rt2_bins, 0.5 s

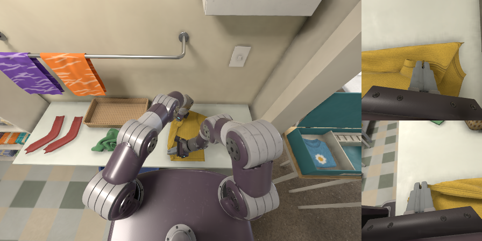R 322 63 41, 0 75 -66, 100 0 -1, 3. L 554 17 50, 14 21 -97, 91 -41 4, 4. Base. Head 0 57. Camera 13 0 879, 54 0 -84, 0 -100 0

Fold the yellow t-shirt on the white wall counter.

0 128 139 133 118 128 128 253 127 158 137 115 126 166 254 128 128 128 128 128
